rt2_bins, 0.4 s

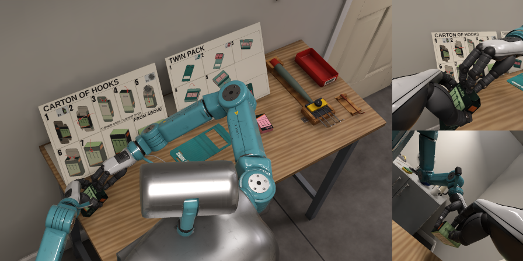R 432 -21 157, 6 52 -85, 12 84 52, 9, tips 15 35 125, 21 59 126, 4 59 126. L 440 9 124, -9 -63 -77, -99 15 0, 58, tips 15 -10 124, 21 -83 126, 3 -83 125. Base. Camera -318 417 1567, 42 -45 -79, -65 -76 9

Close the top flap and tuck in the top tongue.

0 128 129 128 158 122 126 235 128 129 127 128 128 128 129 128 127 128 128 128 128 128 128 140 128 128 128 128 128 128 128 128 128 128 128 128
